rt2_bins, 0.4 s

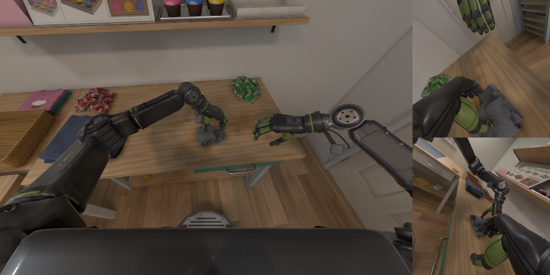R 389 -223 993, 9 29 -95, 27 91 31, 52, tips 15 13 124, 21 80 125, 4 81 126, -12 81 122, -28 82 109. L 505 -38 920, 0 6 -100, -21 98 6, 64, tips 15 -6 124, 21 -85 125, 4 -85 125, -13 -86 122, -28 -88 109. Base. Head 0 54. Camera 96 -2 1420, 58 0 -81, 0 -100 0

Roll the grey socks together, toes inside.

0 128 128 128 128 128 128 117 128 128 128 128 128 128 128 128 128 128 128 128 128 128 128 126 135 141 103 124 133 89 127 128 128 128 128 128 128 128 128 128 128 128 128 128 128 128 128 128 128 128
